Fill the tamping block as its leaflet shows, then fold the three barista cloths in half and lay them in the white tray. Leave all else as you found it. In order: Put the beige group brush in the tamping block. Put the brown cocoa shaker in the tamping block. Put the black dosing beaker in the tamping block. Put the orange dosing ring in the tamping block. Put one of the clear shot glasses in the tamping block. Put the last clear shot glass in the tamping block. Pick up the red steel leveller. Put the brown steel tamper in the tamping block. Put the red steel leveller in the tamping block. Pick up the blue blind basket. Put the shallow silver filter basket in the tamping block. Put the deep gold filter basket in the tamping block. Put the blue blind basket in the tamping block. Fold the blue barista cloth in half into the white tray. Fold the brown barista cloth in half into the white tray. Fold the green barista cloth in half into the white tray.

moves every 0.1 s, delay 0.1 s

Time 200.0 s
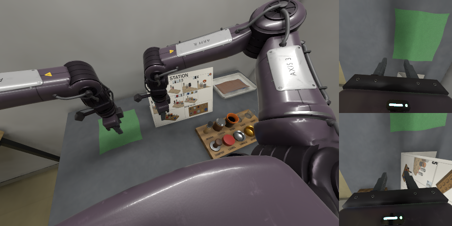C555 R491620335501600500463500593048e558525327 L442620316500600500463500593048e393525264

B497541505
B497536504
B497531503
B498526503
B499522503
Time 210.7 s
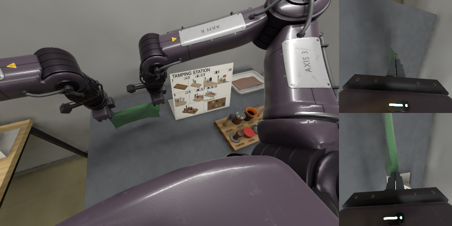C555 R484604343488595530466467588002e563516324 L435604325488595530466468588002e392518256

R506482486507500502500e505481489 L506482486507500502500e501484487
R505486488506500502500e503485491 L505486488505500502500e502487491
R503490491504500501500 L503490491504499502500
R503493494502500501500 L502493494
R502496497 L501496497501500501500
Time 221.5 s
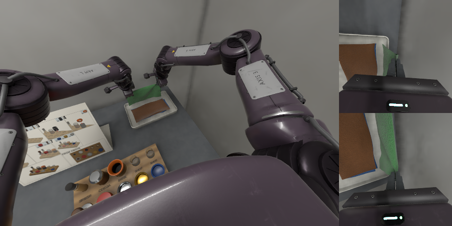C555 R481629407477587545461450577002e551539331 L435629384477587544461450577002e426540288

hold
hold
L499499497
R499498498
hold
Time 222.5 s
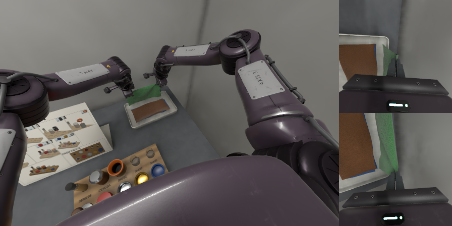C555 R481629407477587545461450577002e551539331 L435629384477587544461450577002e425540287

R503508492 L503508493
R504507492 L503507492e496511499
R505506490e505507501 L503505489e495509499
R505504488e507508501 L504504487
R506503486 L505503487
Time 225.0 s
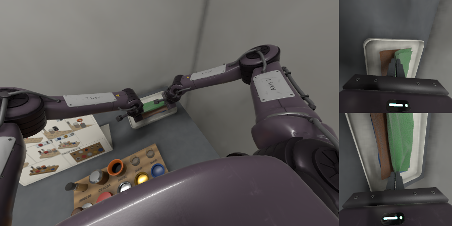C555 R495652380477587545461450577002e571550330 L448653356477587544460450577002e418549285

R505508490e504508499 L505509489
R504508490e500504500 L504508490
R502506492e499502501 L502505493
Re499504500 L500503496
R500500498
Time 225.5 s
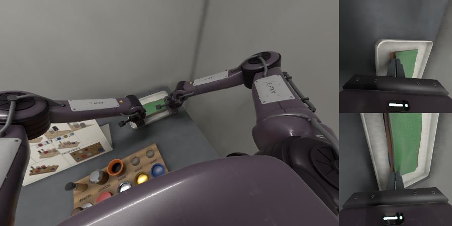C555 R497657375477587545461450577002e573552329 L450657352477587544461450577002e418552286

hold
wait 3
L499499498
R500499499500500500514 L499499498500500500514
hold
hold
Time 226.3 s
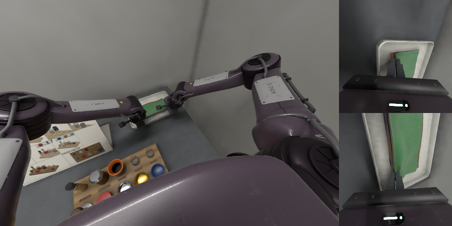C555 R497658375477587544461450577002e573553329 L450658352477587544461450577002e418552286

hold
hold
hold
hold
hold
R500494496 L501495497
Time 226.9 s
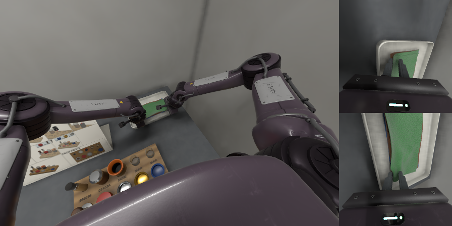C555 R497658376477587544461450577016e573553329 L450658352477587544461450577016e418551286

R502490494 L502490494500500499503
R503486493 L503486492
R503484491500500500504 L503484492500500500504
R503484491 L503484492
R503484492501500500508e504490499 L503484491500500500508
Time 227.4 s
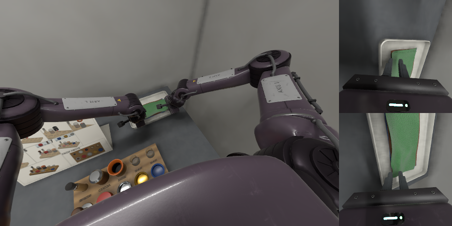C555 R499650372477587545461450577017e578549328 L452651349477587544460450577020e416547285

R502485491e503491499 L502484491
R501485489499500499504 L501485489500500500504
R499485485496500498500 L499485486497501499500
R497485481494501498508 L497485483494501497508
R496483476492502496500 L494484479492501496500
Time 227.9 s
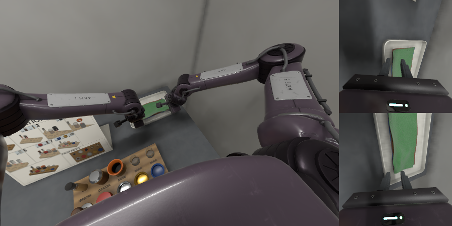C555 R499642365479589541460454580036e579544327 L452642342480589541460455580036e411541282

R494482470490502495509 L491482474490502496509
R491479465488502494500 L490478469488502495500
R491476461487503494509e478486505 L490476465487502494509
R491475461487503494500e479484504 L490476465487503494500
R492477462487502494508e479485503 L490477466487503494508
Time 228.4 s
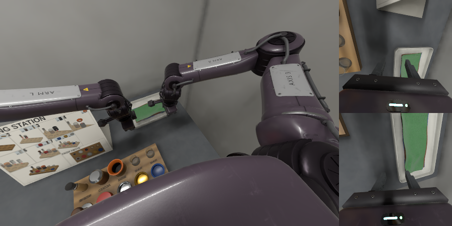C555 R496631347490597521461477589054e572537329 L448630326491597521461477589054e399534272

R493479466488502495500e479481501 L491480470488502495500e489486484
R494482471490502495509e481480499 L493483475489502496509e494481487
R495485476491502496500e483482499 L495485479491502497500e496485489
R496488480493501497509e486484498 L496488483493501497509e495492491
R497491486495501498500e489489498 L497491488495500498500
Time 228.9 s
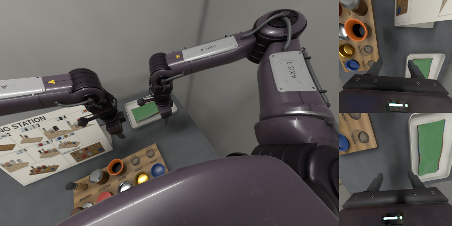C555 R492621332498600503463496593080e563527328 L444621313499600503463497593080e394526264

R499494490497501499500e494495499 L498494491497500499500
R500497495e496500500 L499497495
R500498498e498502501
hold
hold
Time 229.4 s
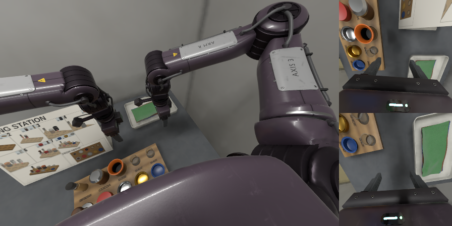C555 R492620330499600501463499593080e562526328 L443620311500600500463500593080e393525262

hold
hold
L501499499
L502499500
hold
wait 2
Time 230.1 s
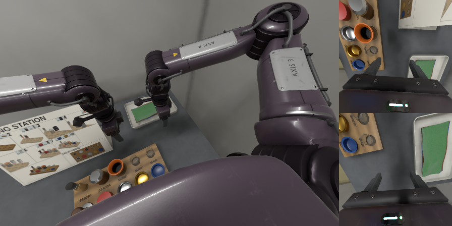C555 R492620330499600501463499593080e562526328 L443620311500600500463500593080e393525263

hold
hold
hold
hold
hold
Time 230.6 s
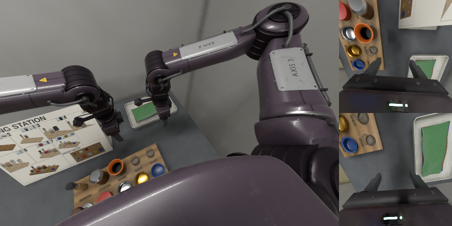C555 R492620330499600501463499593080e562526328 L443620311500600500463500593080e393525263

hold
hold
hold
hold
hold
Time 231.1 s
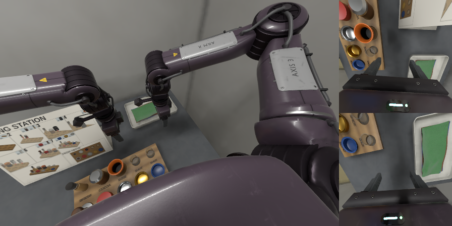C555 R492620330499600501463499593080e562526328 L443620311500600500463500593080e393525263

done
